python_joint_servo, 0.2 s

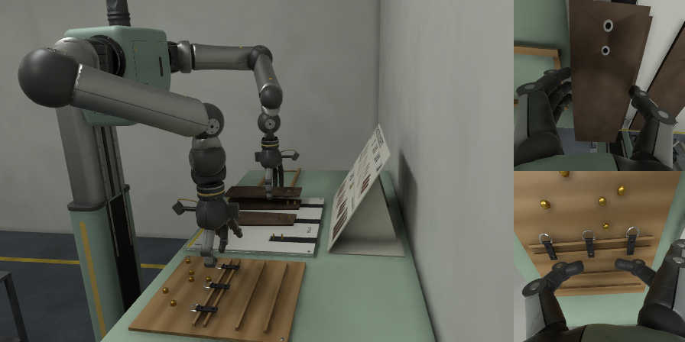R joints 84 69 -108 109 -68 -10 39, 431 -386 71, 0 0 -100, 1 100 0, 43, tips 0 -31 129, 23 101 131, 0 29 131, -23 102 129. L joints 87 29 -115 105 -65 -8 -106, 460 137 54, -1 0 -100, -1 -100 0, 86, tips 0 55 145, 23 -47 147, 0 -48 147, -23 -50 147. Torso joints 857. Base. Camera 718 -1165 505, -22 94 -28, 98 21 -6
right.servo_j([1.470, 1.202, -1.883, 1.906, -1.189, -0.168, 0.688])
right.gripper.move(0.043)
right.move_thumb(0.000, -0.031, 0.129)
right.move_index(0.023, 0.101, 0.131)
right.move_middle(0.000, 0.029, 0.131)
right.move_ring(-0.023, 0.102, 0.129)
left.servo_j([1.527, 0.512, -2.004, 1.828, -1.141, -0.147, -1.856])
left.gripper.move(0.086)
left.move_thumb(0.000, 0.055, 0.145)
left.move_index(0.023, -0.047, 0.147)
left.move_middle(0.000, -0.048, 0.147)
left.move_ring(-0.023, -0.050, 0.147)
torso.move(0.857)
base.move(0.000, 0.000, 0.000)

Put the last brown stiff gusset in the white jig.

right.gripper.move(0.042)
right.move_index(0.023, 0.103, 0.128)
right.move_ring(-0.023, 0.103, 0.130)
left.servo_j([1.504, 0.372, -1.967, 1.767, -1.170, -0.139, -1.770])
left.gripper.move(0.071)
left.move_thumb(0.000, 0.044, 0.145)
left.move_index(0.023, -0.043, 0.147)
left.move_middle(0.000, -0.044, 0.147)
left.move_ring(-0.023, -0.044, 0.147)
